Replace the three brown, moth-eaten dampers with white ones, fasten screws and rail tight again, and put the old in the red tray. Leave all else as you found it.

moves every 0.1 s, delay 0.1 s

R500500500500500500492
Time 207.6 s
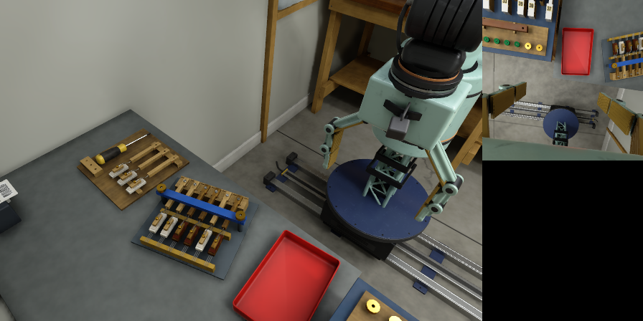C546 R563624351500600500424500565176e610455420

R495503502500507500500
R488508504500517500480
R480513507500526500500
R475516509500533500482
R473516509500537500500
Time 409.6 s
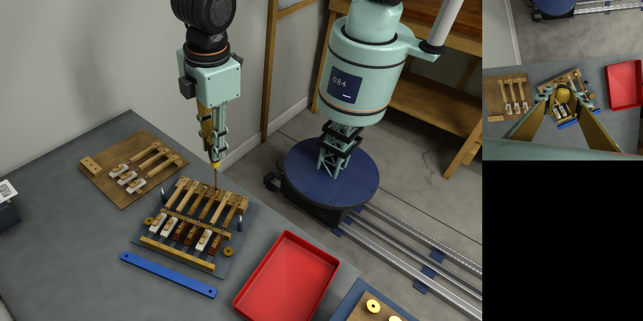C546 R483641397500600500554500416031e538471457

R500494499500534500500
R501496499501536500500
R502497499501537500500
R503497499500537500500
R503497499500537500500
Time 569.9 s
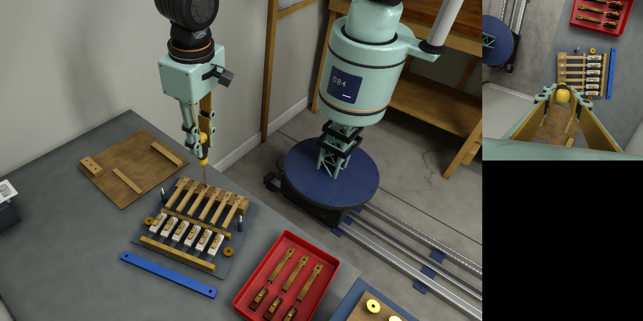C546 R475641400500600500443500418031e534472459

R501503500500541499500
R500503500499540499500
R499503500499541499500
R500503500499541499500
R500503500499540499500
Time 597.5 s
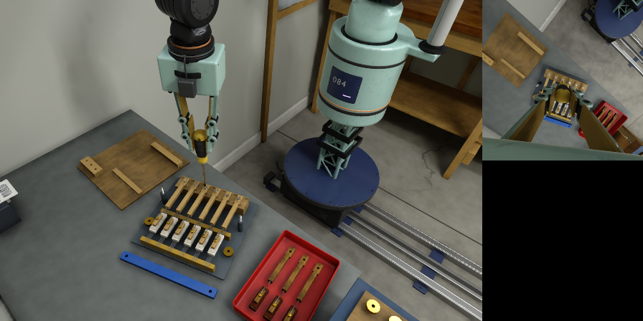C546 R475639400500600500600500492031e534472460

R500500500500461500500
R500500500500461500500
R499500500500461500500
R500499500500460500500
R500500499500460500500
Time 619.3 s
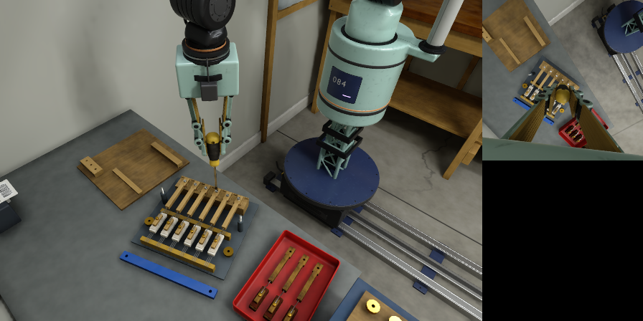C546 R483639397500600500598500519031e538470458

R500500500500460500500
R499500500500461500500
R499499500500461500500
R500499499500460500500
R500500499500460500500
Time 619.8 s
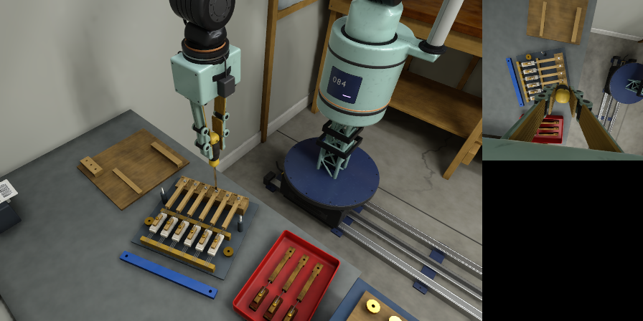C546 R483639397500600500564500577031e538470458

R500500500500460500500
R500500500500460500500
R500499500500461500500
R500500500500461500500
R501500500500461500500
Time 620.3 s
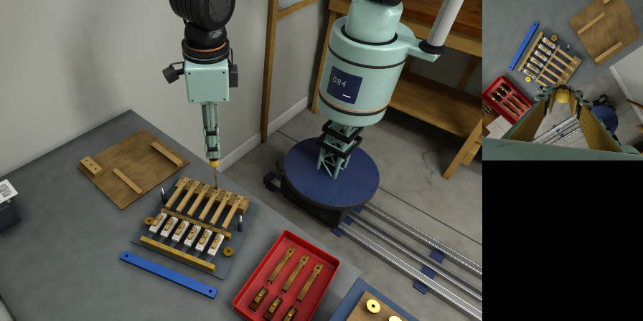C546 R483639397500600500484500599031e538470458

R501500499500460500500
R500500499500460500500
R500500500500461500500
R500500500500460500500
R500499500500460501500
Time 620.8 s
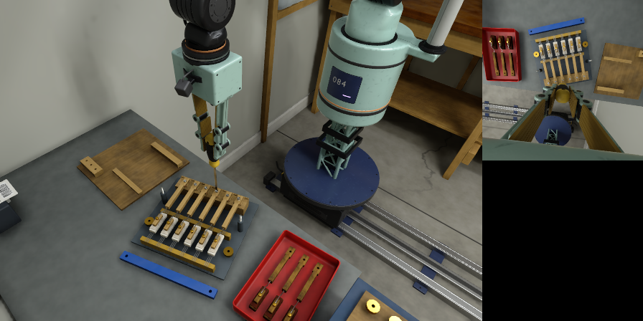C546 R483639397500600500420500560031e538470458

R500499500500460501500
R501500500500461500500
R500500500500461500500
R500500500500460500500
R500499501500460500500
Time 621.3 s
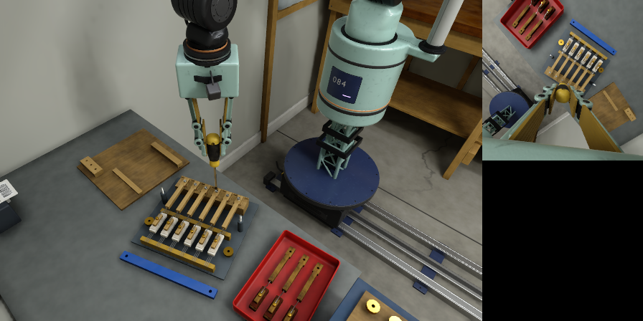C546 R483639397500600500401500487031e539470458

R500500500500460500500
R501500500500460500500
R501500500500460500500
R500499501500460500500
R500500500500464500500
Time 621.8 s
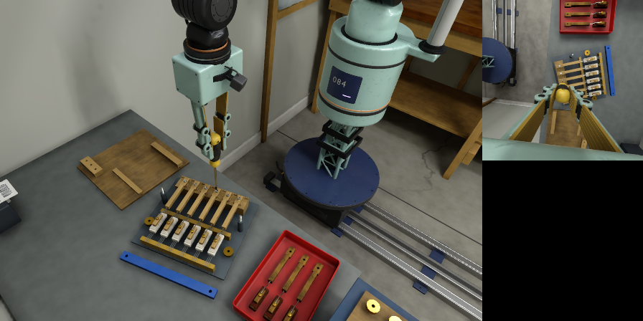C546 R483639397500600500439500421031e539470458

R500500500500479500500
hold
hold
R500500500500500500500
hold
hold
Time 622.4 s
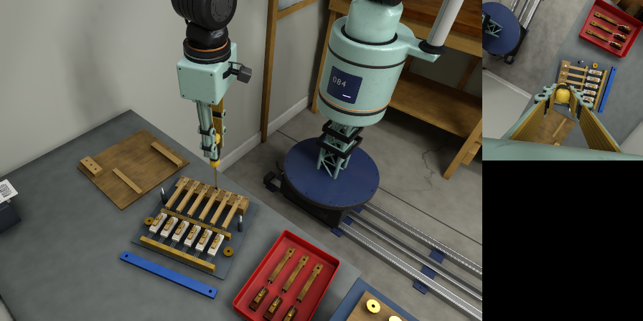C546 R483639397500600500469500405031e539470458

R500501500
R500503500
R500505500
R500506500500503500500
R500504500500518500500
R500502500500534500500
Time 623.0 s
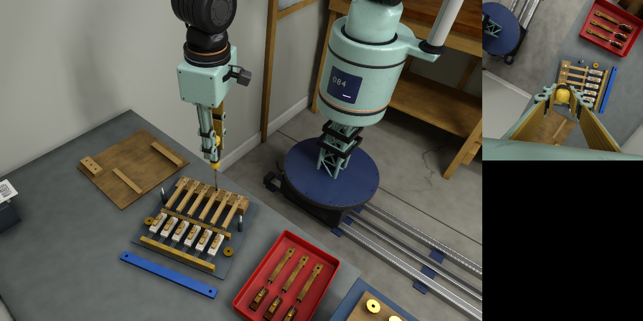C546 R483641397500600500467500405031e538471457

R500502500500539500500
R500502499500540500500
R500502499500540500500
R500502500500541500500
R500502500500541500500
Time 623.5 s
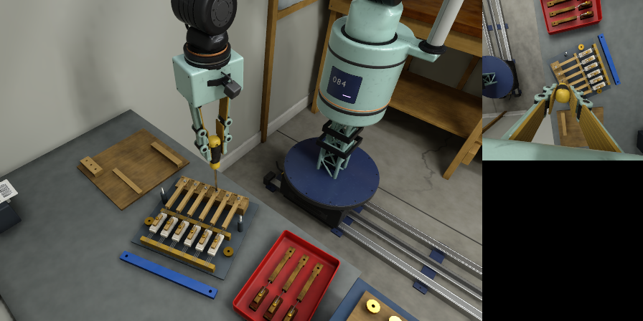C546 R483641397500600500414500450031e538471457

R500502500500540500500
R499502500500540500500
R499502500499540500500
R499502500499540500500
R500502500500541500500
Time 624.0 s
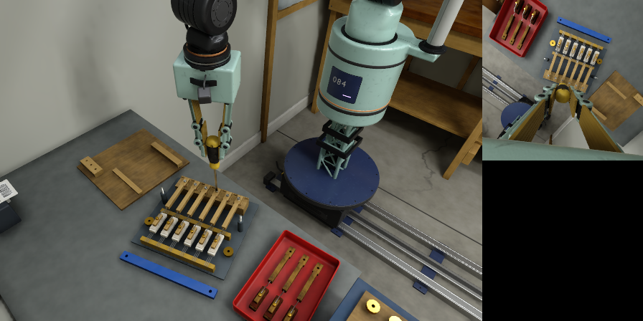C546 R483641397500600500403500524031e538471457

R500502500500541500500
R500502500499540500500
R500502500499540500500
R499502500499540500500
R499502500499541500500
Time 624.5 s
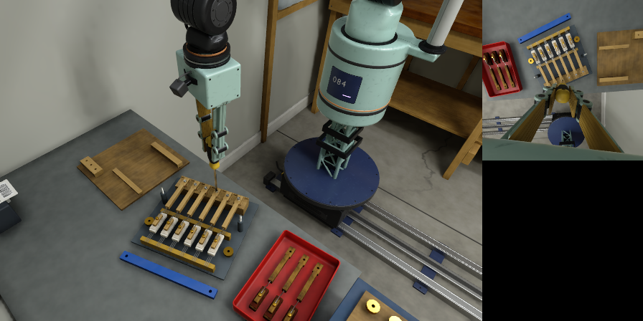C546 R483641397500600500448500585031e538471457

R499502500499541500500
R500502500499540500500
R500502500499540500500
R500502500499540500500
R500502500499541500500
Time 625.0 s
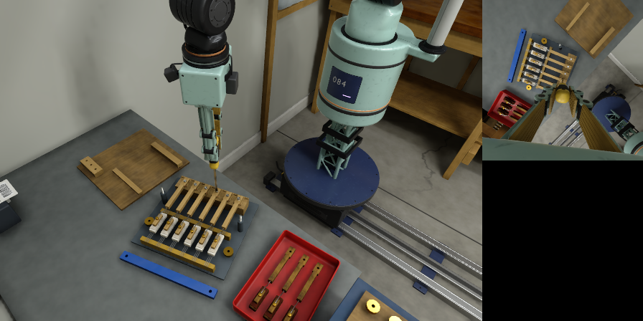C546 R483641397500600500522500598031e538471457

R500502500499541500500
R500502500499540501500
R500502500499540500500
R500502500499541500500
R500502500499541500500
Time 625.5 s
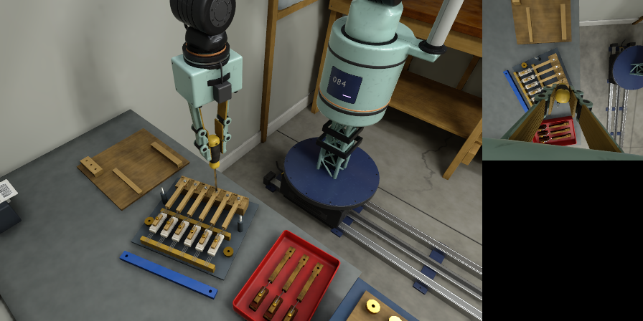C546 R483641397500600500584500554031e538471457

R500502500500540501500
R500502500500540501500
R500502500499541500500
R500502500499541500500
R500502500500535501500
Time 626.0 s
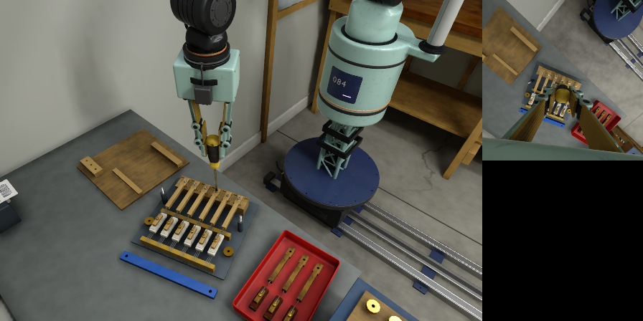C546 R483641397500600500598500480031e538471457

R500502500500520501500
hold
R499502500
hold
R500500500
